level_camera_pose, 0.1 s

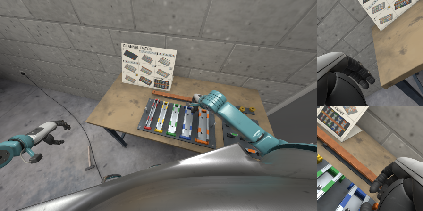R 200 528 353, -12 99 -1, 21 4 98, 11, tips 18 28 106, 17 66 108, 6 43 74. L -460 503 179, 0 99 14, -1 14 -99, 50, tips 15 -14 125, 21 -79 126, 4 -79 125. Base. Head -15 55. Camera 639, 0 82 57, 100 0 0
R550632338488599499521504598011t500500500i500500500m500500500 L385626295500599514499514401050t500500500i500500500m500500500 B500500500 E500500

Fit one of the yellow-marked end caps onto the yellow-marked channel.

R563631329489599497521505598011 L385626295500599514499514401051i500501500m500499500
